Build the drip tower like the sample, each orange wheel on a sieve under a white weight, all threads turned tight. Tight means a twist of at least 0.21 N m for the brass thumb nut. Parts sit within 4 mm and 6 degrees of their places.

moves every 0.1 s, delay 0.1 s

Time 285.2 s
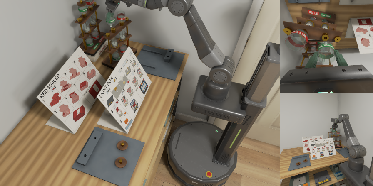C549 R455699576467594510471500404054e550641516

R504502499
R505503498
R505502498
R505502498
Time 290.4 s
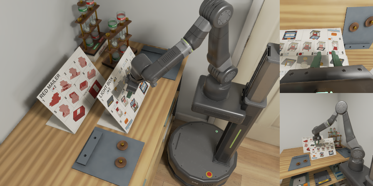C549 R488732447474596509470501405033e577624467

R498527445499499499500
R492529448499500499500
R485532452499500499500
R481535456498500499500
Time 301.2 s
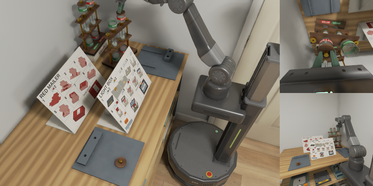C549 R470699594477597509462500407024e552644526

R501483499
R504473497
R510468493
R525473482
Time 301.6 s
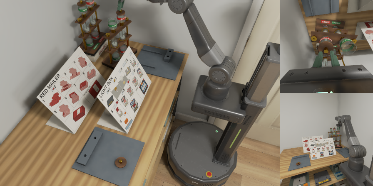C549 R471692594477597509462500407024e552644526

R536484469500500500509
R533499455
R521512447
R510519444
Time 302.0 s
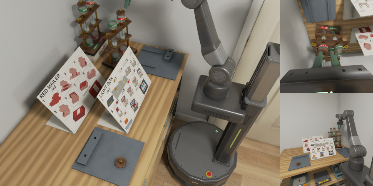C549 R483685582477597509462499407024e566631515

R504520443500500500500
R502520442
R500520443
R498521443
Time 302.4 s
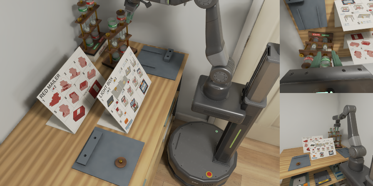C549 R485695557477597509462500407033e576623502

R498522443
R498521444
R498521444
R498521444
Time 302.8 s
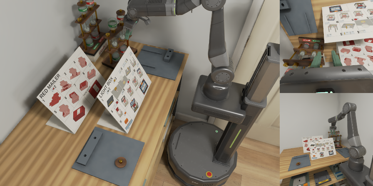C549 R484704532477597509462500408033e580621493

R498522444
R498522444
R498522443
R498521444
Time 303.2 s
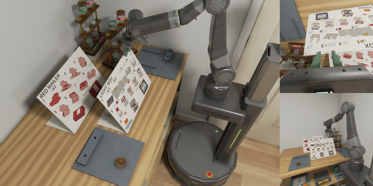C549 R483714507477597510462500408033e579621486

R498521444
R498521444
R498522444
R498522445
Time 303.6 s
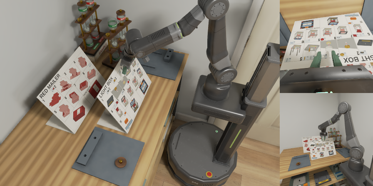C549 R481724481477597510462500408033e575623478

R498522445
R498521444
R498521444
R498521445
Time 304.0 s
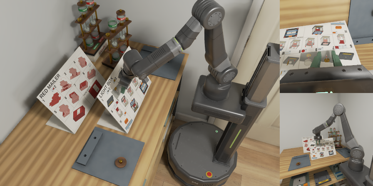C549 R480734456477597510462500408033e569627467

R498521445
R498521445
R498522445
R498521445
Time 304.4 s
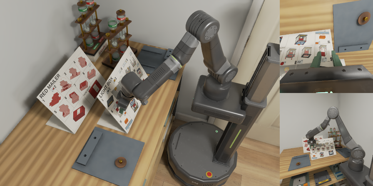C549 R478744431477597510462500408033e562634453

R498521445
R498522445
R498523446
R498525448
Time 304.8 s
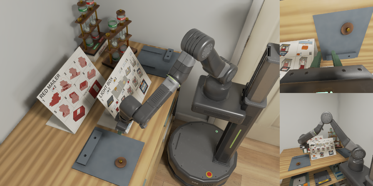C549 R477754406477597510462500408033e557645438

R498527453
R499528462
R500528472
R500522485
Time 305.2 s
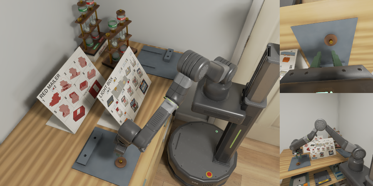C549 R476766385477597510462500408033e553659424

R500516494
R500507499
hold
R501499501
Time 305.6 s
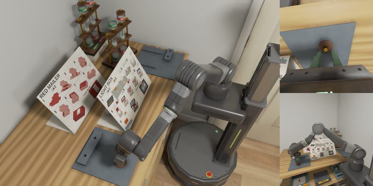C549 R476774381477597509462500407033e552665420

hold
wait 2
R500499502
R500499503
hold
